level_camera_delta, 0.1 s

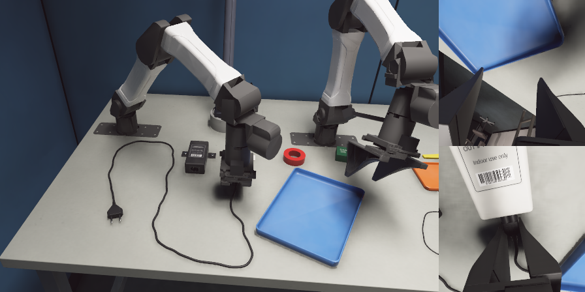R 51 589 705, 0 100 -1, 100 0 -8, 19. L 321 501 623, -24 91 -33, 92 32 21, 75. Camera 1404, 1 57 82, 100 -1 0

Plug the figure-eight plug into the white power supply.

R500499500499500500490
